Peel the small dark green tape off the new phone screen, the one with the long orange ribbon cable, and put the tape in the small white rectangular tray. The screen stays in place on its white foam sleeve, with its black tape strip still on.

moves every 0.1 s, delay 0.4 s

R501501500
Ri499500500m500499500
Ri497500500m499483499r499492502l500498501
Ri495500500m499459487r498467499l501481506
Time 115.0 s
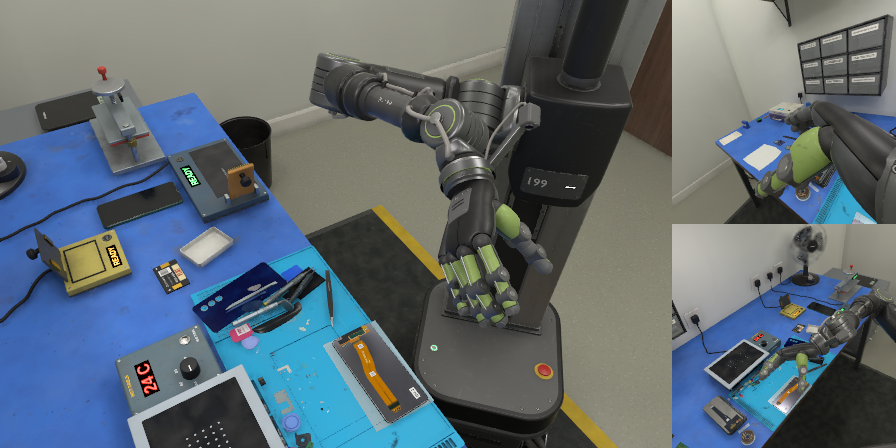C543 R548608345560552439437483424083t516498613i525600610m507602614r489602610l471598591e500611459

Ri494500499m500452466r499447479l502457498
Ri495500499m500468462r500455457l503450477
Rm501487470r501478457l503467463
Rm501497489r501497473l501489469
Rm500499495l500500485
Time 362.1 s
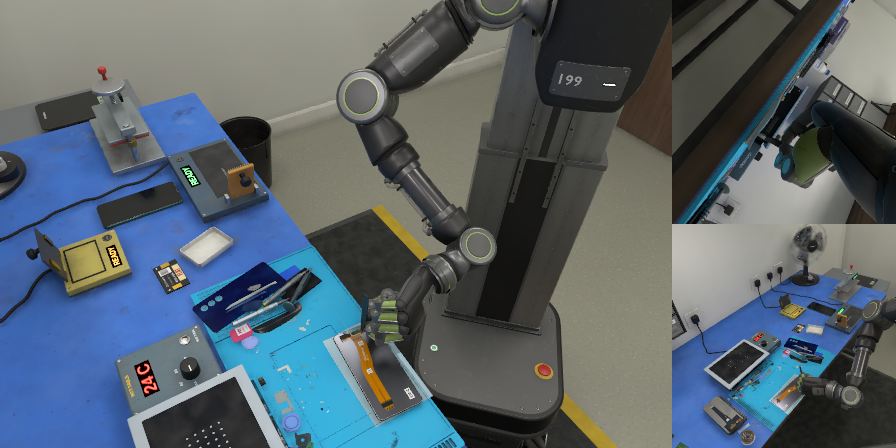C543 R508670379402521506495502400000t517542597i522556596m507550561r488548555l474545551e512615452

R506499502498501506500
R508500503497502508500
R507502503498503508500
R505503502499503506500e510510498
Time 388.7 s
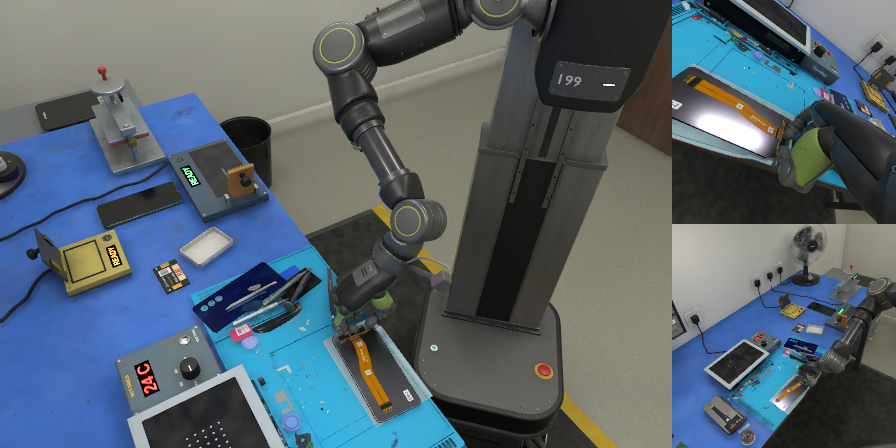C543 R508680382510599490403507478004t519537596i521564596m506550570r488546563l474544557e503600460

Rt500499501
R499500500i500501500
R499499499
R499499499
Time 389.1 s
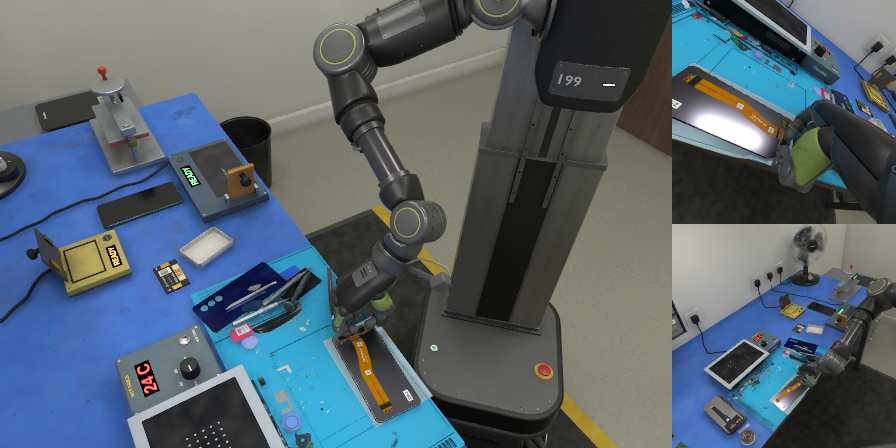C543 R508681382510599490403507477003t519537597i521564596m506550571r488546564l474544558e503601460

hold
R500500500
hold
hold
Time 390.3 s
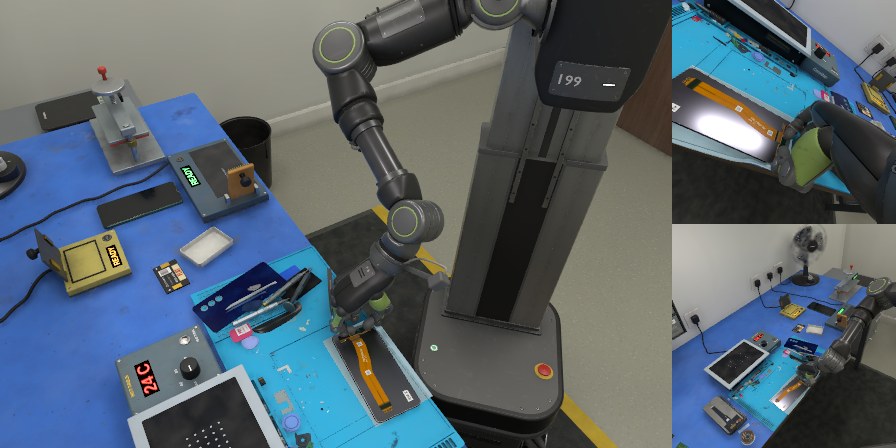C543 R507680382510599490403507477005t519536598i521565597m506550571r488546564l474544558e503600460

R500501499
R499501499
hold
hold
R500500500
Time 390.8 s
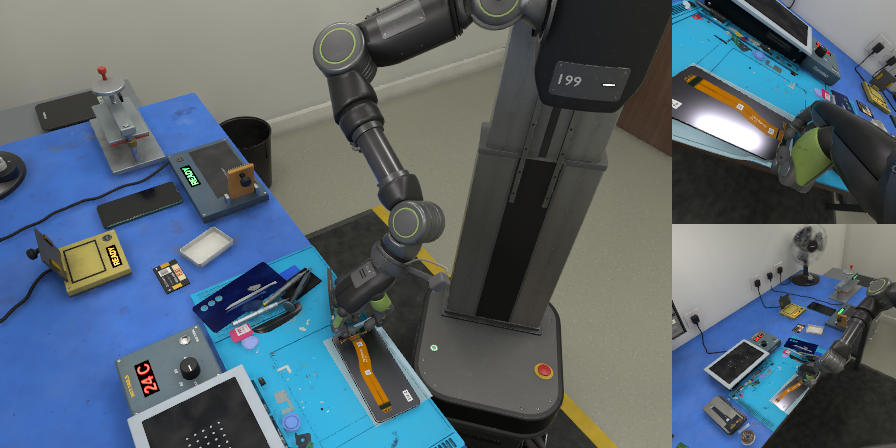C543 R507681382510599490403507477005t519536597i521565597m506550571r488546564l474544558e503600460

hold
hold
hold
R500500499
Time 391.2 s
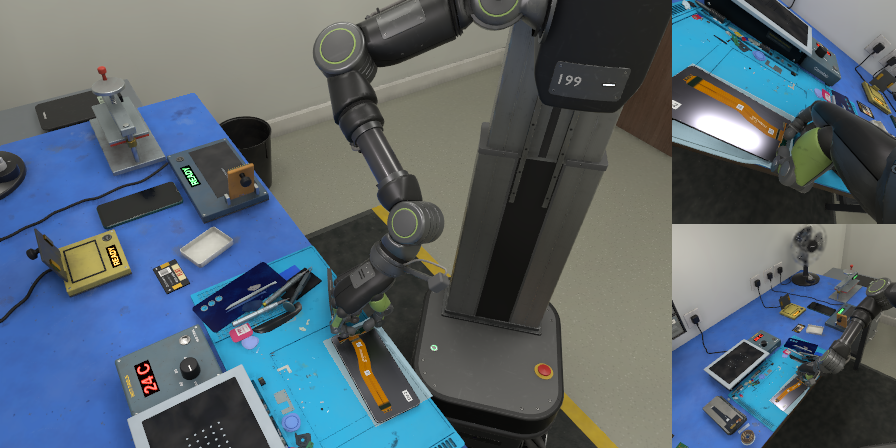C543 R507681382510599490403507477005t519536598i521565597m506550571r488546564l474544558e503600460

hold
R499499499
hold
R499499499
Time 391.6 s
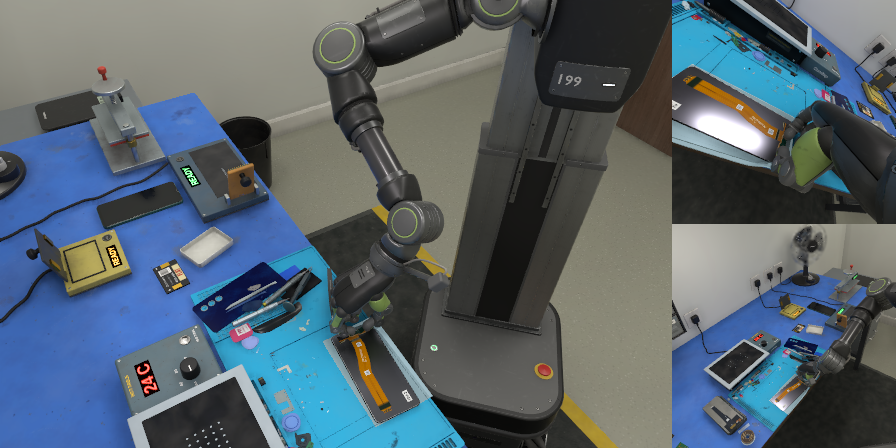C543 R507681382510599490403507477005t519536598i521565597m506550571r488546564l474544558e503600460

hold
R499500499
R499500499
hold
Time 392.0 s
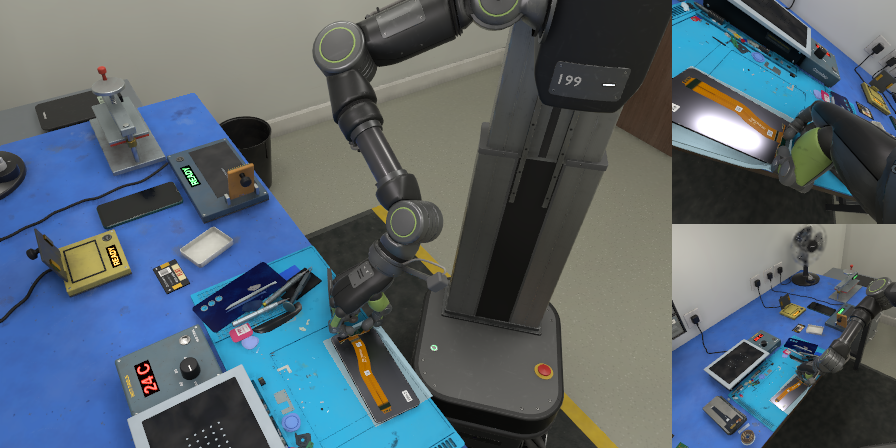C543 R506680382510599490403507477005t519536598i521565597m506550571r488546564l474544558e503600460

hold
hold
hold
hold
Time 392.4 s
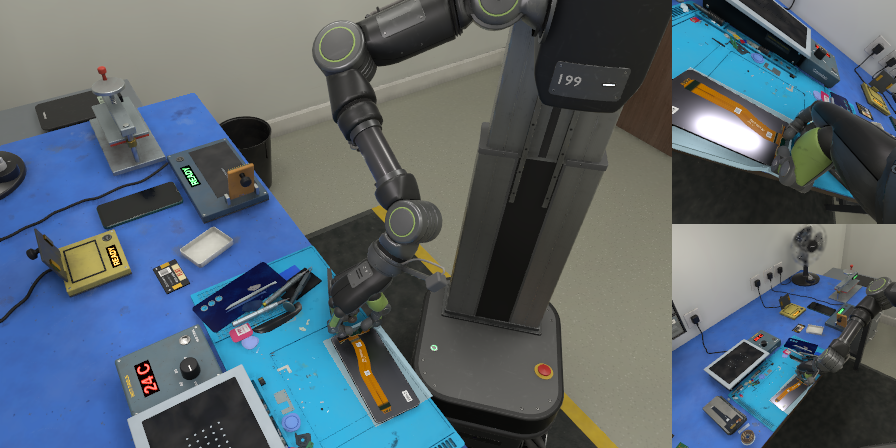C543 R506680381510599490403507477005t519536598i521565597m506550571r488546564l474544558e503600460

hold
R500501500
R499501499
hold
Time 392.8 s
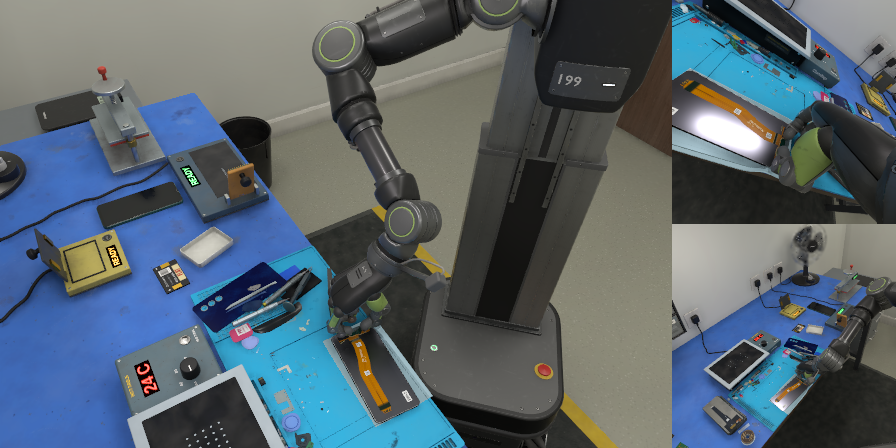C543 R506680381510599490403507477005t519536598i521565597m506550571r488546564l474544558e503600460

R499501499
hold
R500502500
R501503500
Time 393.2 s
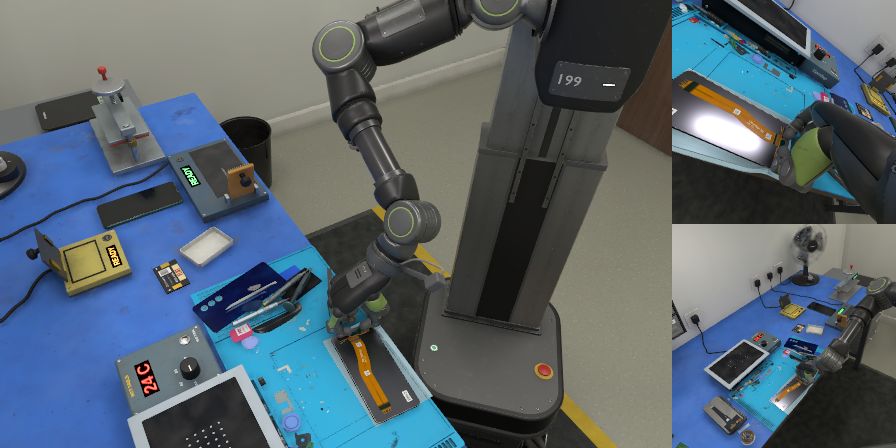C543 R505680381510599490403507477005t519536598i521565597m506550571r488546564l474544558e503600460

R502504500
hold
hold
hold
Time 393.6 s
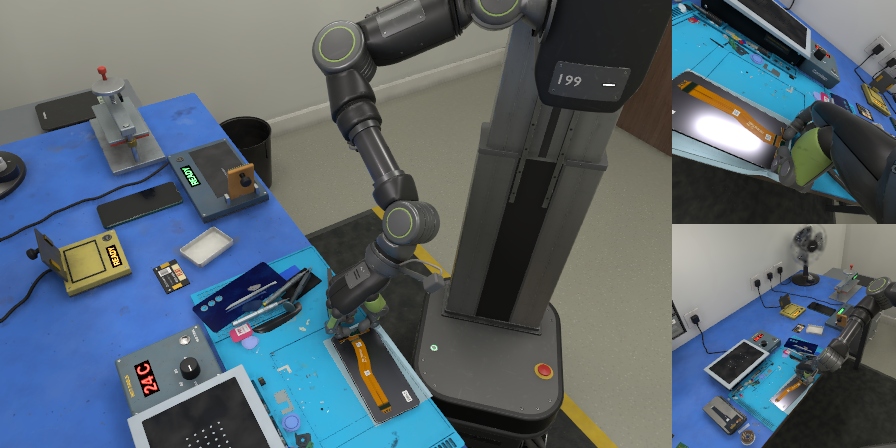C543 R505680381510599490403507477005t519536598i521565597m506550571r488546564l474544558e503600460

R501501501500501500500t500502500i500498500
R502501501500502500500t500503498i500498499m500500499r500500499l500500499
R503501501500504500500t500502500i500498500m501500500r500499500l500500499
R503501501500505500500t500501500i500499500r500499500
R502501501500504500500t500503499i500497499m500500499r500500499
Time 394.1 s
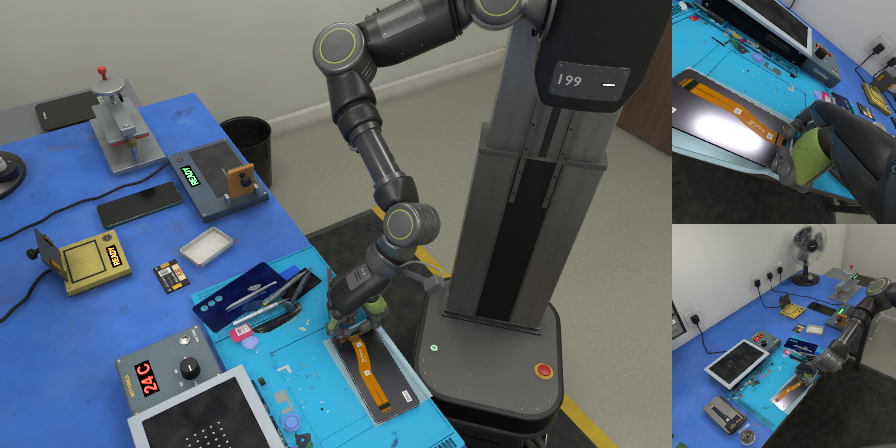C543 R505681381510599490403507477005t519536598i521565597m506550571r488546564l474544558e503600459

R502501500500503500500t500499500i500499500m499500500r500501500l500500501
Rt500502499i500498499l501500500
Rt500501501i500499500m500500501r500500501l500500501
Rt500501500
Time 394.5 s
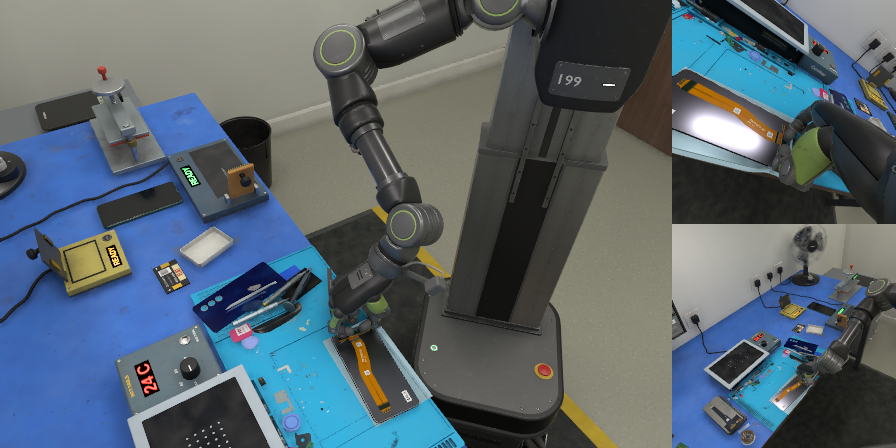C543 R506681382509599489402507481002t519538597i521563597m507550571r488546564l474544557e504601459

Rt501503498i501496498m500500498r500500498l500500499
Rt500500501i500501500m500501500r500500499l500500499
Rt500504501i501496499r501500500l500499500
R501501501i500496500m500500501r500500501l500500501
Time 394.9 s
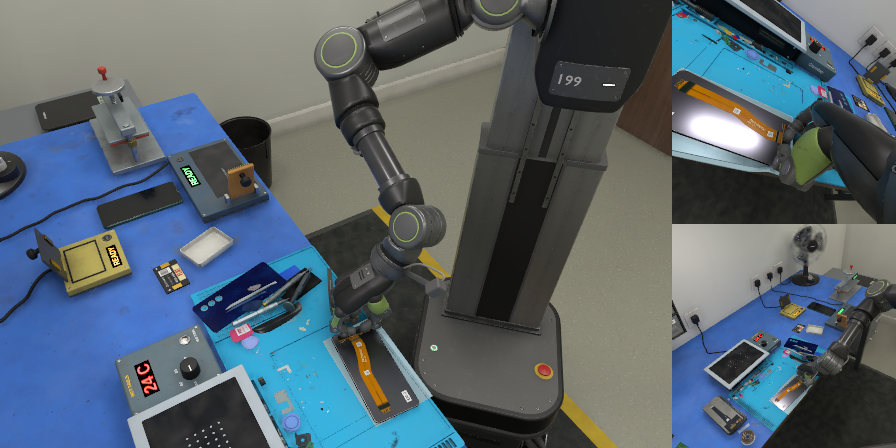C543 R506681382509599489402507484000t519540597i522561596m506550570r488547564l474544558e504601459

R502501501t499504500
R502501501t499500500i501496499
R502501501t500503498i500498499
Rt501506497i501496498m500500498r500500498l500500498
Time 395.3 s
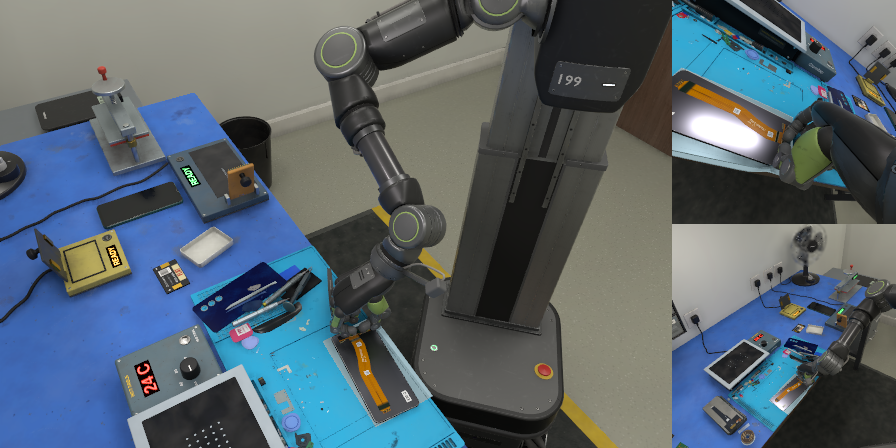C543 R506681381509599489402507484000t519541597i522560596m506550570r488546563l474544557e504601459

Rt502508495i501495496m500500497
Rr500500498l501500498
Rm500500497r500500498l501500498
Ri500495497r500500498
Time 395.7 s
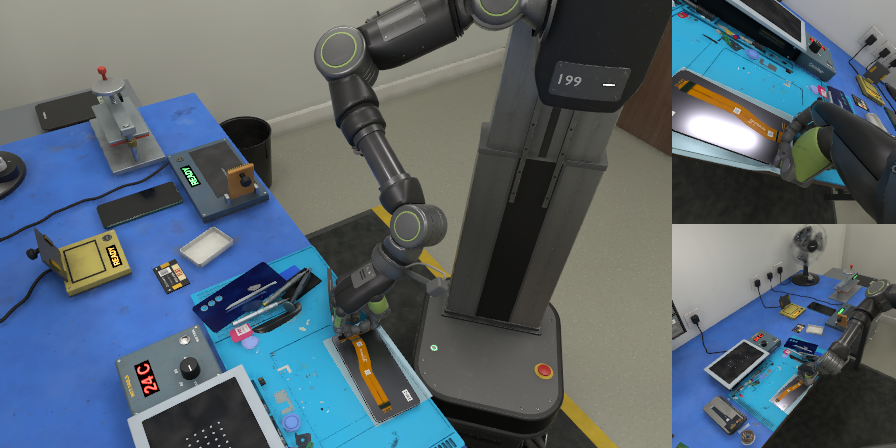C543 R507681382509599489402507484000t518543598i523556596m506550571r488546563l474544558e504601459

Rm500500497r500500498l500500498
R501501500
Rm500500498r500500498l500500498
R501500500m500500498r500500498l500500498
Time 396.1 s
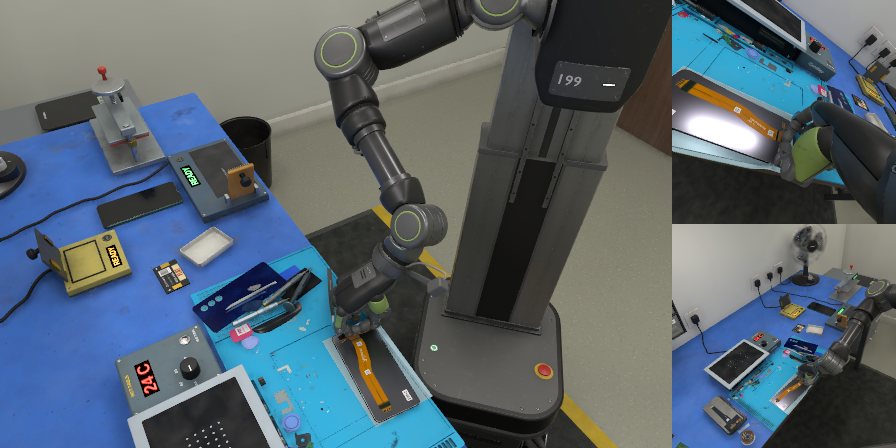C543 R507681382509599489402507484000t518544597i523556595m506550567r488546561l475544556e504601459

R500499500
R499498499m500500498r500500498
R499498499
R499499499
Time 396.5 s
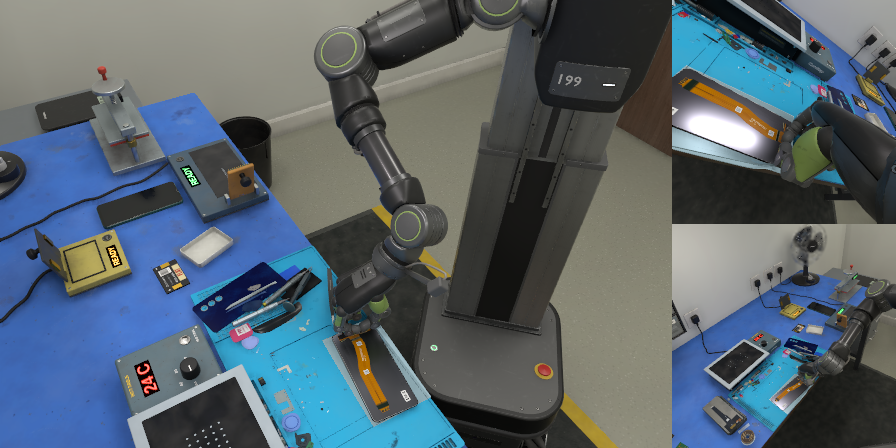C543 R507681382509599489402507484000t518544597i522557596m506550564r488546559l475544554e504601459

R499499499
R499499499
hold
Rm500501499r500501499l500501499
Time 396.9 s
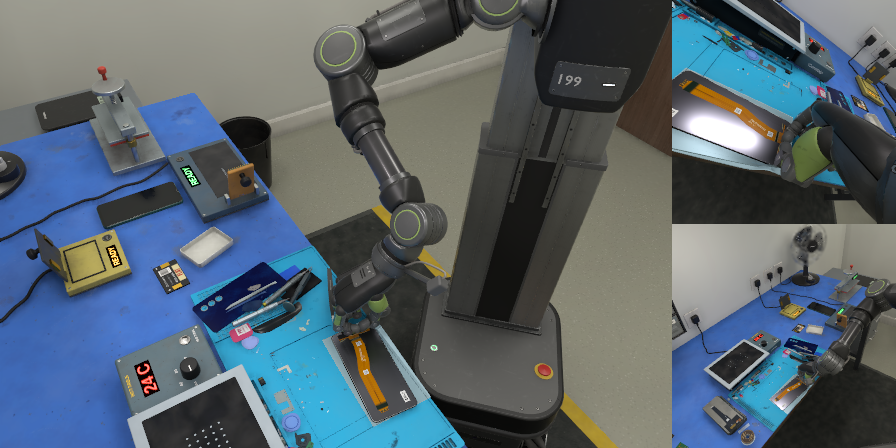C543 R507680382509599489402507484000t518544597i522557596m506550562r488546557l475544552e504601459

hold
hold
R500500500
R500499499
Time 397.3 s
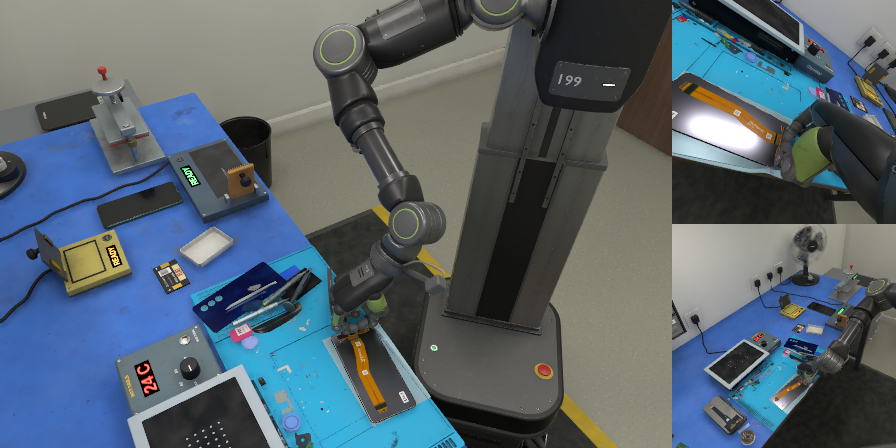C543 R506680382509599489402507484000t518544597i522557596m506550562r488546557l475544552e503601459

R499499499
R499499499
R498499499
R498498499
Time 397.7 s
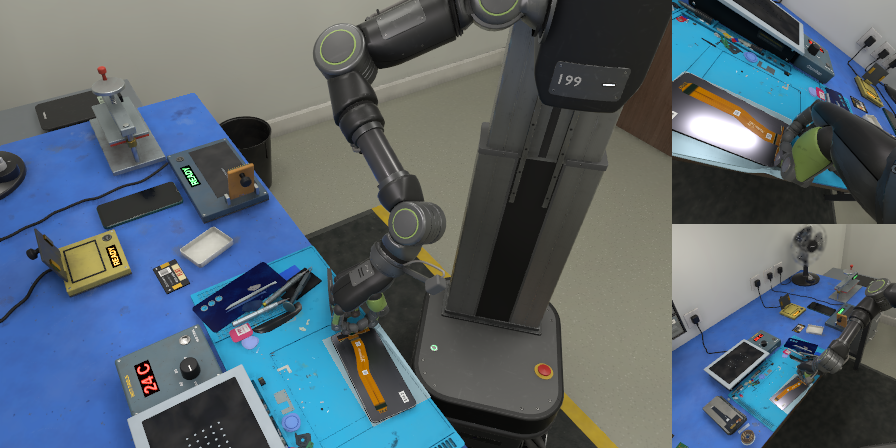C543 R506679382509599489402507484000t518544597i522557596m506551561r488547556l474545551e503600459

R498498499
R499498499
R499499499
R500500499
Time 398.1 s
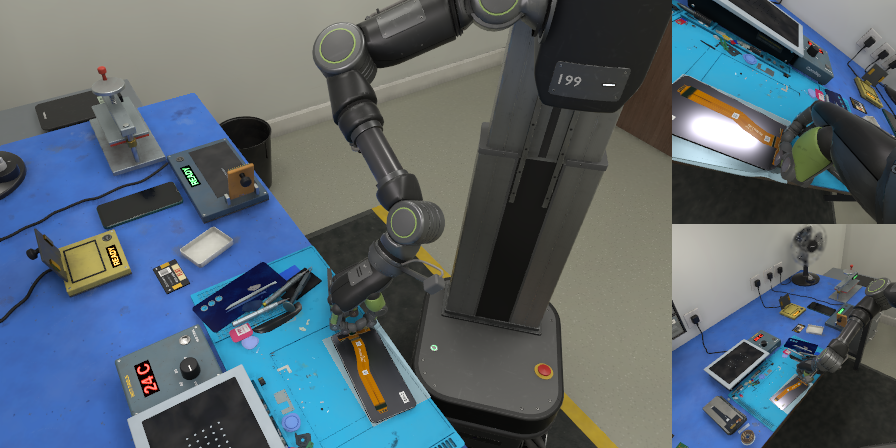C543 R505679381509599489402507484000t518544597i522557596m506551561r488547556l474545551e503600459

hold
hold
hold
hold
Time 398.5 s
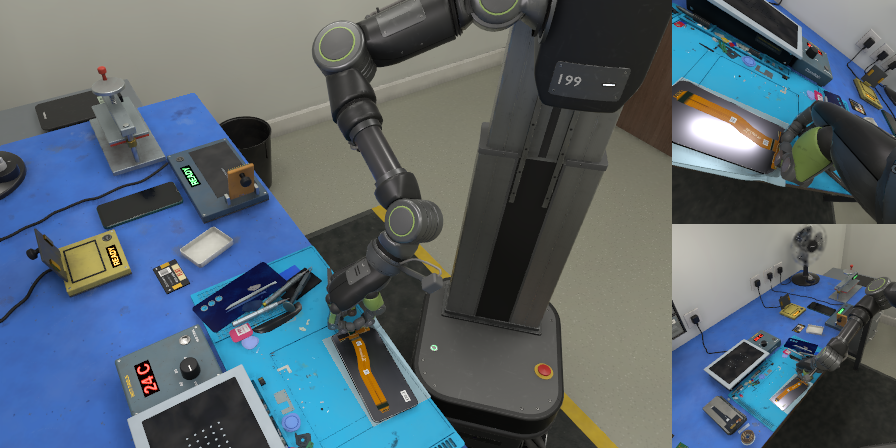C543 R505678381509599489402507484000t518544597i522557596m506551561r488547556l474545551e503600459

R500499500
R499498499
R498497499
R498497499
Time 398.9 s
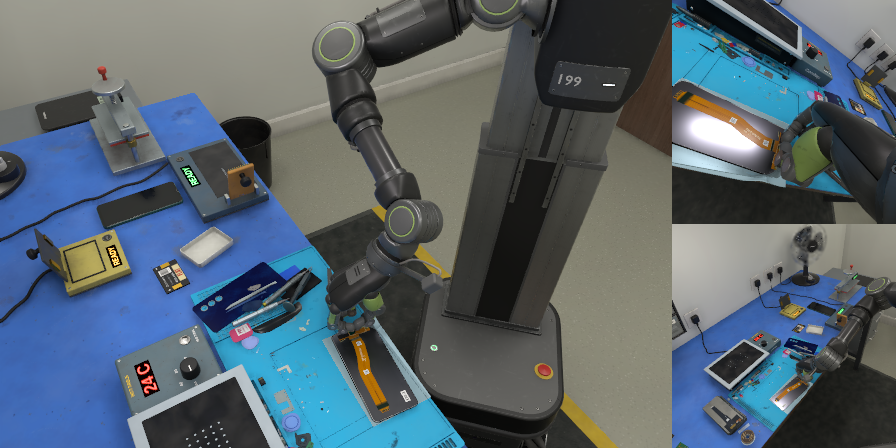C543 R505678381509599489402507484000t518544597i522557596m506551561r488547556l474545551e503600459

R499495499
R499494499
R499491500
R500489500
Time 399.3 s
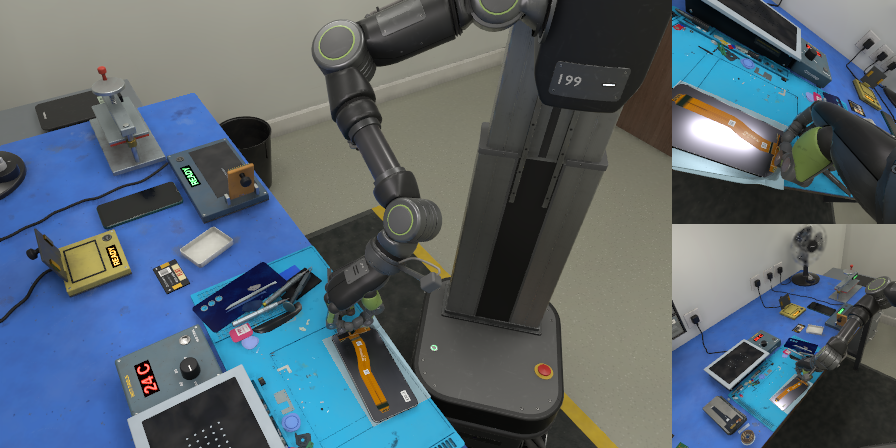C543 R504677381509599489402507484000t518544597i522557596m506551561r488547556l474545551e503599459

R501492500
R501497500
hold
hold
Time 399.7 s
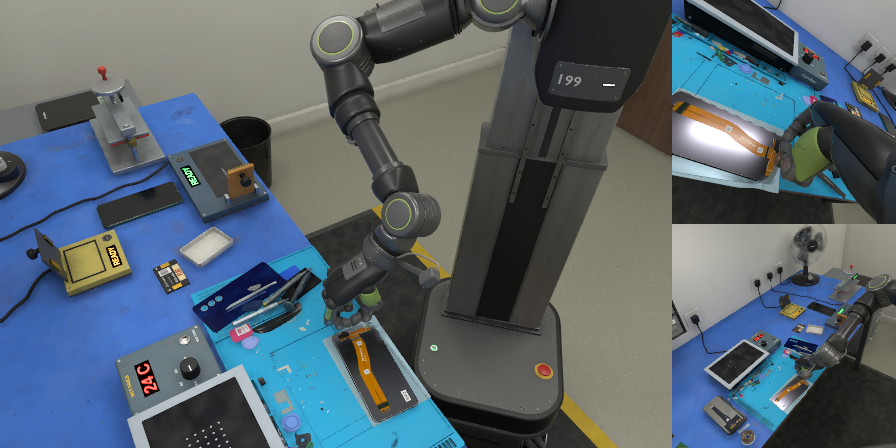C543 R503674380509599489402507484000t518544597i522557596m506551561r488547556l474545551e502597459

R496494504500500506500
R489487509499499512500
R478482517499499516500
R468481525499499517500
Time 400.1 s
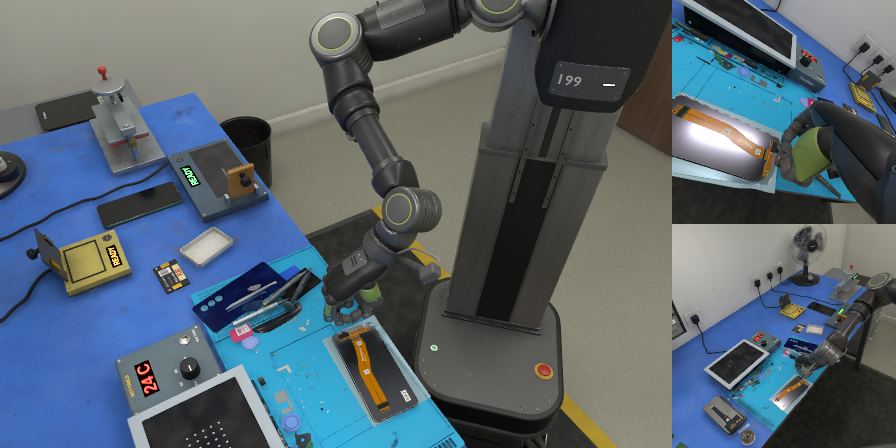C543 R503672380509599489402507484000t518544597i522557596m506551561r488547556l474545551e502596460

R460484531499499518500
R456489533499499518500
R454494534499500517500
R453497535499500516500
